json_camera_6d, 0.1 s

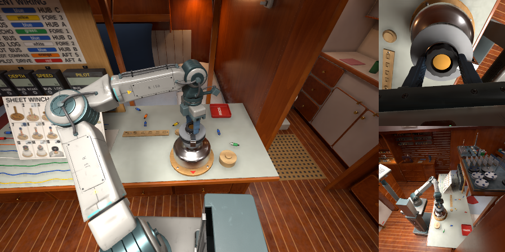R 12 0 650, 0 73 69, 44 62 -65, 53. Base. Head -89 43. Camera 654, 0 -73 -68
{"arm": {"position": [0.012, 0.000, 0.650], "rotation": [0.899, -0.297, 0.320, 0.437, 0.619, -0.652], "gripper": 0.053}, "base": [0.000, 0.000, 0.000], "head": [-1.550, 0.752]}

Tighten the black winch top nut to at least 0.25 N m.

{"arm": {"position": [0.013, 0.002, 0.651], "rotation": [0.904, -0.290, 0.315, 0.428, 0.622, -0.655], "gripper": 0.080}, "base": [0.000, 0.000, 0.000], "head": [-1.550, 0.752]}
